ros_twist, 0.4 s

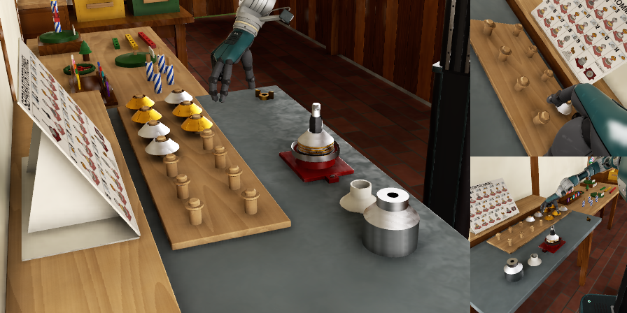R 467 -308 145, 3 1 -100, 100 2 3, 96, tips 15 -12 123, 24 102 126, 6 106 125, -10 40 66, -21 39 59. Base. Camera 1468 656 615, -65 -63 -42, -68 73 -4

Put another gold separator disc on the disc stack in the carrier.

twist: {linear: {x: 0.036, y: -0.220, z: -0.069}, angular: {x: -0.04, y: -0.01, z: 0.01}}
gripper: {position: 0.096}
thumb: {thumb_x: 0.000, thumb_y: 0.000, thumb_z: 0.000}
index: {index_x: 0.000, index_y: 0.000, index_z: 0.000}
middle: {middle_x: 0.000, middle_y: 0.000, middle_z: 0.000}
ring: {ring_x: 0.000, ring_y: 0.000, ring_z: 0.000}
little: {little_x: 0.000, little_y: 0.000, little_z: 0.000}
cmd_vel: {linear: {x: 0.000, y: 0.000}, angular: {z: 0.000}}
